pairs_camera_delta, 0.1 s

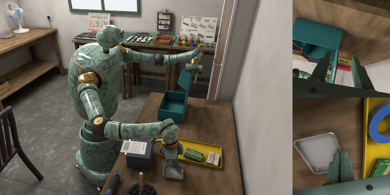R 136 309 961, 23 85 47, 20 -52 83, 2. L 308 -109 1426, -23 94 -25, 96 17 -23, 40. Base. Camera 794, 0 -85 -53

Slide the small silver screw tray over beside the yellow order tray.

R: position x=+7 y=-7 z=+11 rotation rx=+0.0 ry=-3.4 rz=-2.1 grip=-2 | L: position x=+0 y=+0 z=+0 | base forward=+0 left=+0 turn_left=+0.0
